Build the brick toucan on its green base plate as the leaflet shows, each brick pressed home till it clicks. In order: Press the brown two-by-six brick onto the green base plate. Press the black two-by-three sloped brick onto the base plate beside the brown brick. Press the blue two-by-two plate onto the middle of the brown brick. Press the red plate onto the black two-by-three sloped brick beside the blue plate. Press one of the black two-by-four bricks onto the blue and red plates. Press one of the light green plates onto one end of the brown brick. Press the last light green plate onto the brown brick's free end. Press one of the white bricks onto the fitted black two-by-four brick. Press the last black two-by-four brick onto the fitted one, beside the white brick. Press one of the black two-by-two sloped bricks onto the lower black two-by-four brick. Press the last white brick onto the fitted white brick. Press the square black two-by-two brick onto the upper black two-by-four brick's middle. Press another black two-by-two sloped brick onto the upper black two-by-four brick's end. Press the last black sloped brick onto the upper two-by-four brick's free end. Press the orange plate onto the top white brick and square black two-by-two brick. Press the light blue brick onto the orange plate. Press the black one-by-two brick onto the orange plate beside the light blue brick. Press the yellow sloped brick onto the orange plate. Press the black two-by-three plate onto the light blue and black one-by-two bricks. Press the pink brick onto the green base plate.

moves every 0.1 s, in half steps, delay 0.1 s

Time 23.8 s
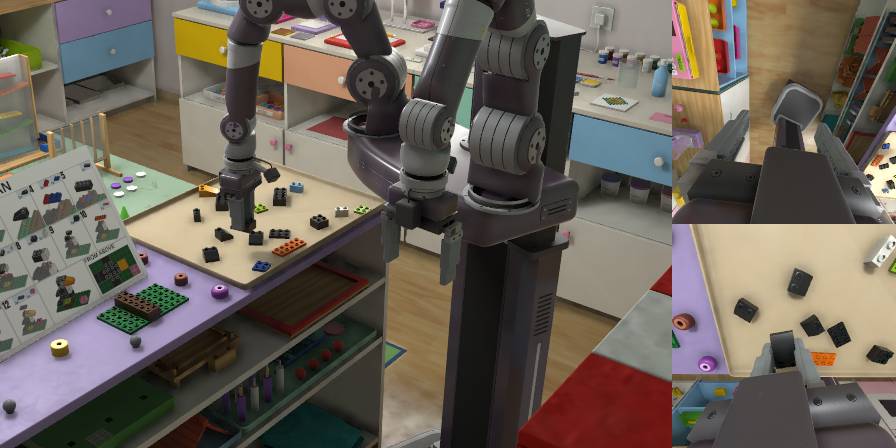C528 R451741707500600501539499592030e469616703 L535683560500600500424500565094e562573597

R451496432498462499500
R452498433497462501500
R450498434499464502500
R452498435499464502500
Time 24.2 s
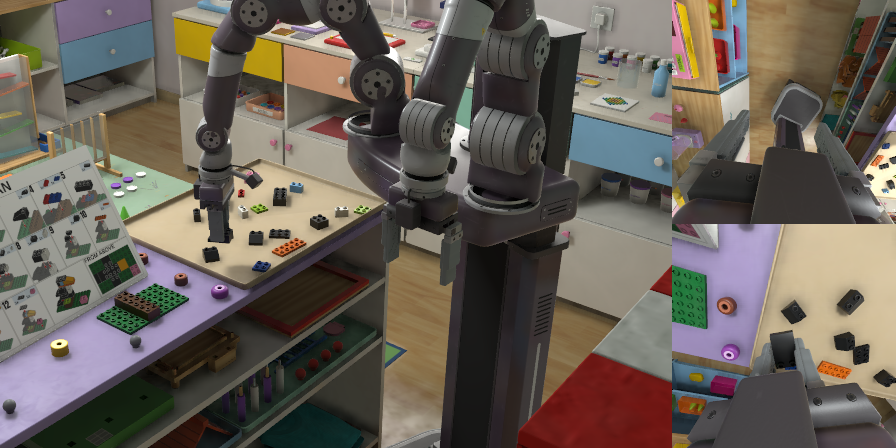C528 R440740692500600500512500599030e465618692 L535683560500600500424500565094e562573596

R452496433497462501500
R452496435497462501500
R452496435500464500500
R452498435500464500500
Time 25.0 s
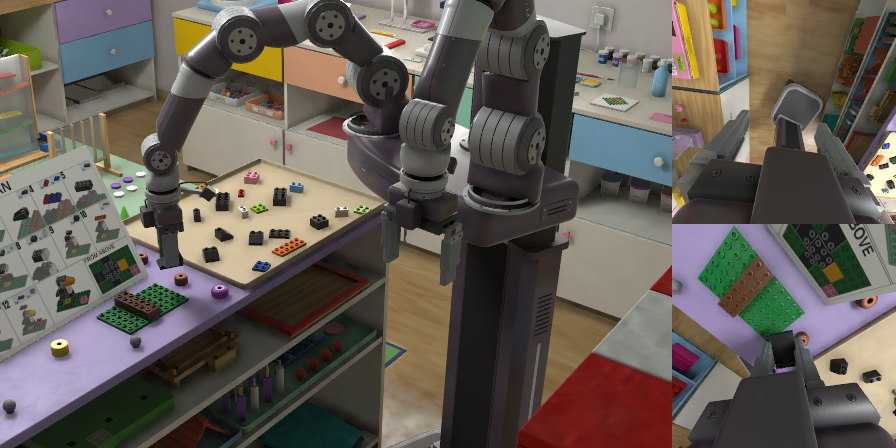C528 R418739663501600500457500590030e458626674 L535683560500600500424500565094e562573597

R452496435499464502500
R453498436499464502500
R453500436499464502500
R457514442500466500500
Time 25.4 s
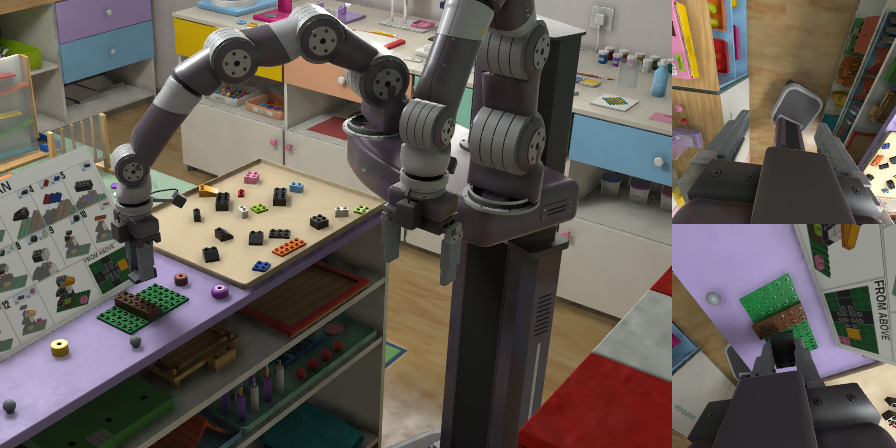C528 R407739648500600501434500575030e455635666 L535683560500600500424500565094e562573597

R463530450500472500500
R476542469497482501500
R489546487
R498542499499498502500e495540497 Le498498499
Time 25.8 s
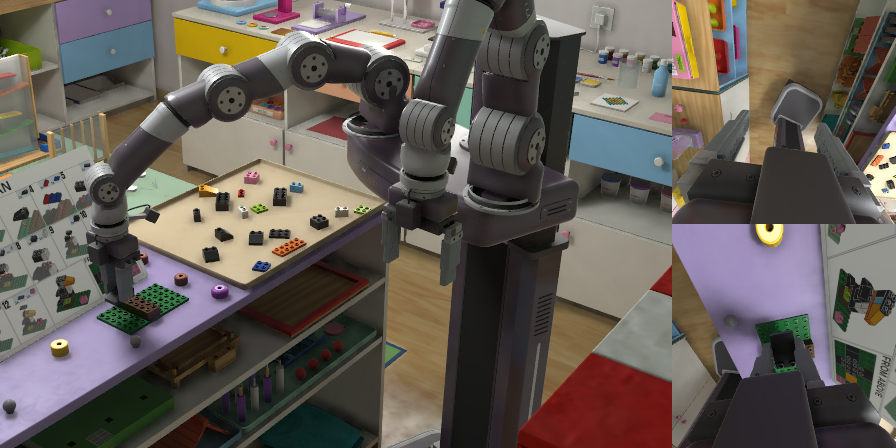C528 R399744637501600501419500559030e452650661 L535683560500600500424500565094e562573597

R502532501e496524498
R502516501
R502504501
hold
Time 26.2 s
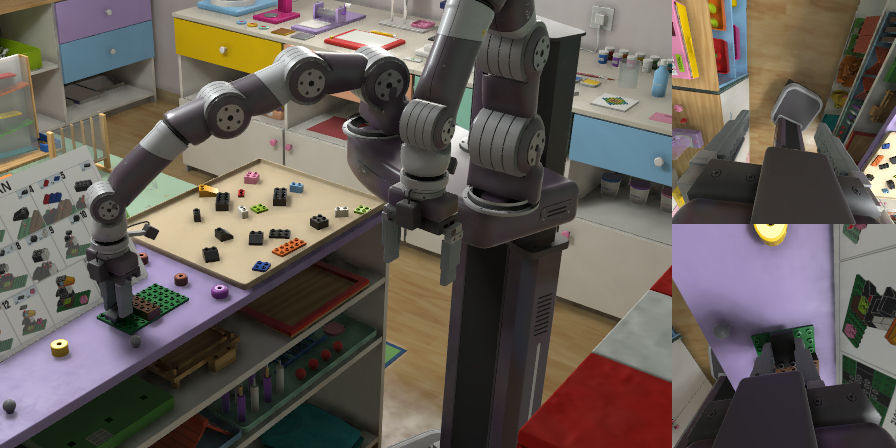C528 R399752637500600500419500558030e452657660 L535683560500600500424500564094e563574597

hold
hold
hold
R503498504
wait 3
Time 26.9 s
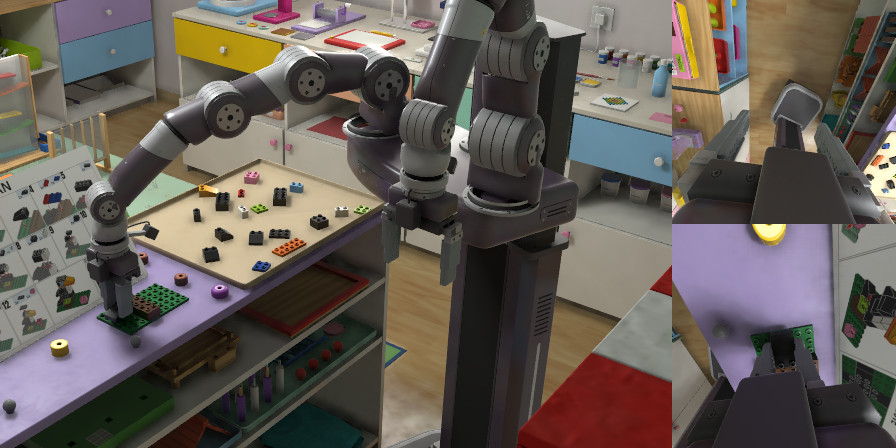C528 R399752637500600500419500559030e452657660 L535683560500600500424500565094e563574597

R505500503
R507504504501500503500
R507506504
R504504505
R502504505
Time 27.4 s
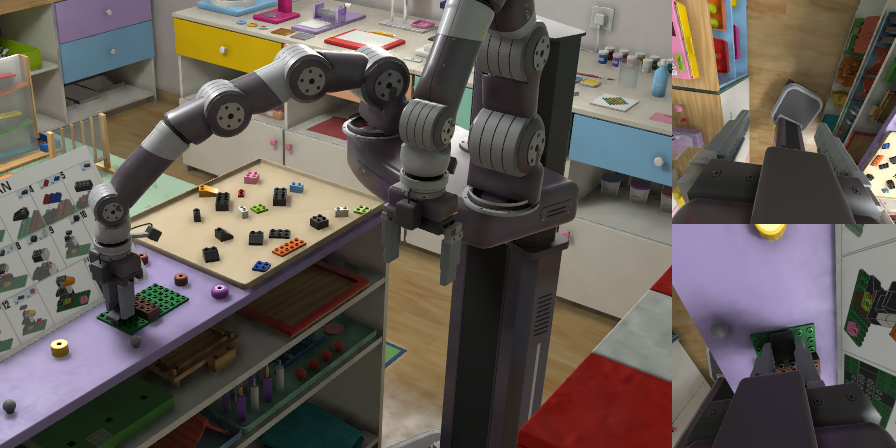C528 R399753637499600501419499559030e452656660 L535683560500600500424500565094e563574597

R500506504
R504502500
R507502499
R503504499
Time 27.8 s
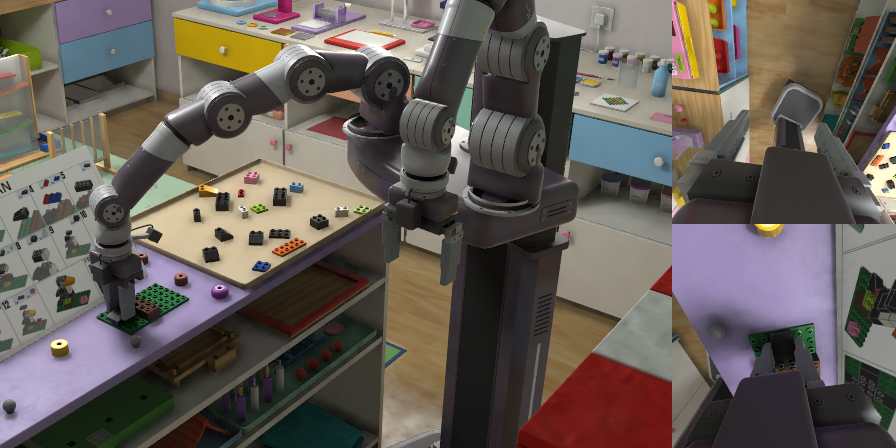C528 R400754638499600501419499559030e452657660 L535683560500600500424500565094e563574597

R500508500
R500512500
R501516503
R501522503
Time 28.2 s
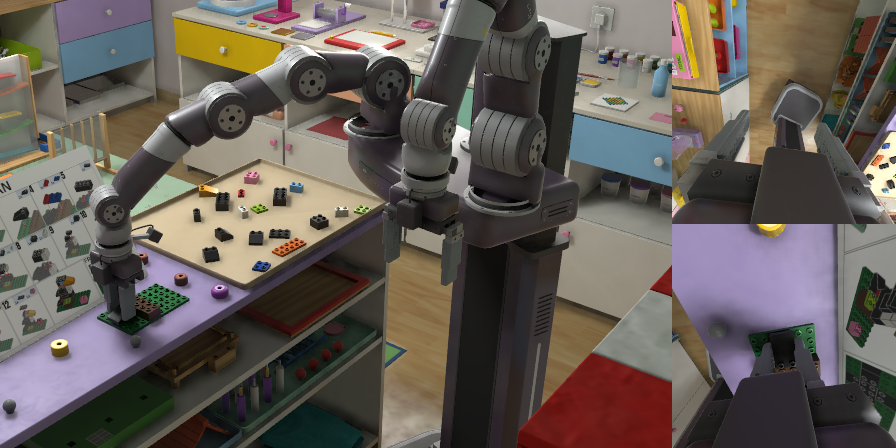C528 R400754638499600501419499558030e452658660 L536683560500600500424500564094e563574597

R501524503
R502526501502500501500
hold
hold
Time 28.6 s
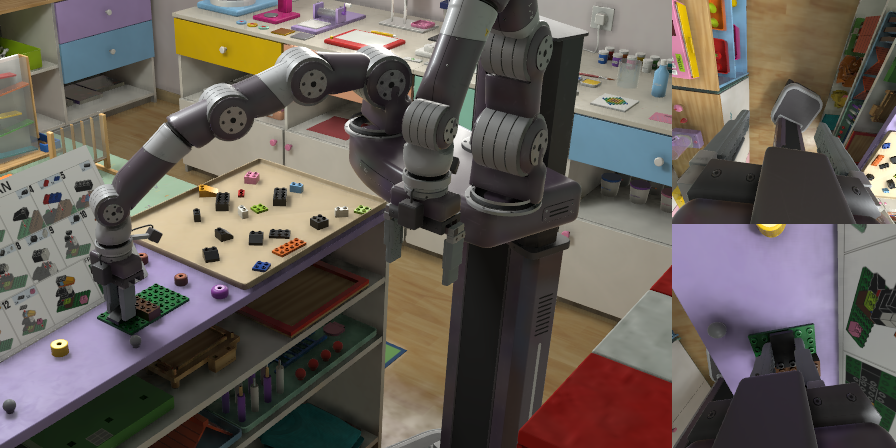C528 R400754638499600500419499558030e452659660 L536683560500600500424500565094e563574597

hold
R504510502
R504498502
hold
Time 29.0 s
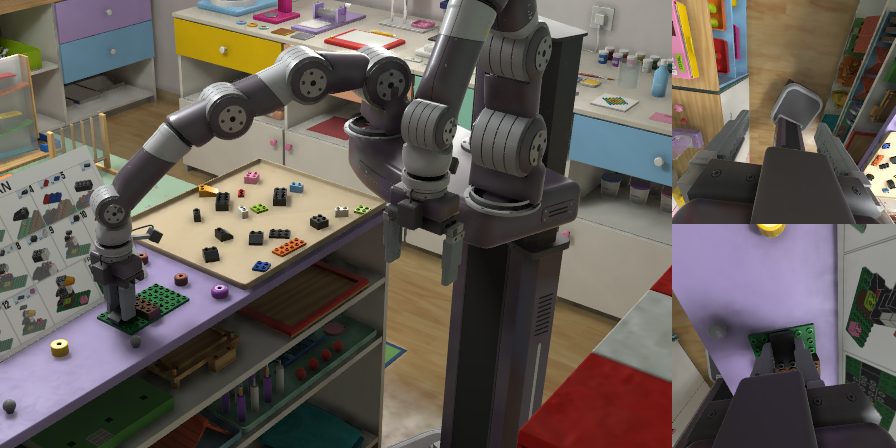C528 R400754638499600501419499558030e452658660 L536683560500600500424500564094e563574597

R501500498
R504500497
R507500499
R504500502
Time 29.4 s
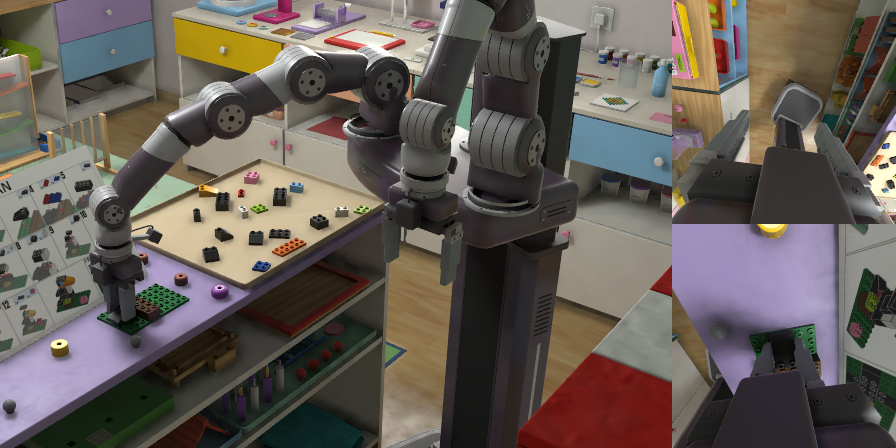C528 R400754637499600501419499558030e452657660 L535683560500600500424500565094e563574597

R500498504
hold
R500498500
R500502500
